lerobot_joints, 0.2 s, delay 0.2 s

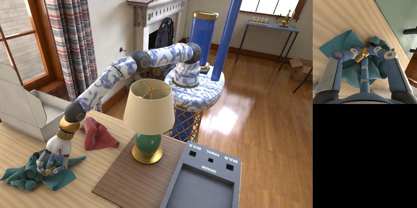R joints 28 79 12 40 -15 26 60, 778 -314 53, 54 -21 -81, 10 -95 31, 19, tips 0 -18 147, 15 9 146, -15 8 147. Torso joints 553. Base. Camera 1039 202 704, -76 -29 -58, -40 91 7
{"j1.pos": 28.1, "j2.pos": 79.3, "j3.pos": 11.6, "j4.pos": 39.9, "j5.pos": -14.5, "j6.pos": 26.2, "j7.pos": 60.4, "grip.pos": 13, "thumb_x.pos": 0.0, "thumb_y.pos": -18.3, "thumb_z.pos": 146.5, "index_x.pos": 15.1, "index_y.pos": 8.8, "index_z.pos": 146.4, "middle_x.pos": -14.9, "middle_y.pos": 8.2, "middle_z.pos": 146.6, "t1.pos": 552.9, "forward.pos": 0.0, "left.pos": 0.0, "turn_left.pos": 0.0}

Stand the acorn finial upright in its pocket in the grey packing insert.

{"j1.pos": 28.3, "j2.pos": 77.0, "j3.pos": 11.4, "j4.pos": 42.5, "j5.pos": -14.4, "j6.pos": 26.0, "j7.pos": 60.7, "grip.pos": 3, "thumb_x.pos": 0.0, "thumb_y.pos": -6.2, "thumb_z.pos": 141.0, "index_x.pos": -1.0, "index_y.pos": -0.6, "index_z.pos": 137.9, "middle_x.pos": 1.0, "middle_y.pos": -0.3, "middle_z.pos": 138.0, "t1.pos": 552.9, "forward.pos": 0.0, "left.pos": 0.0, "turn_left.pos": 0.0}
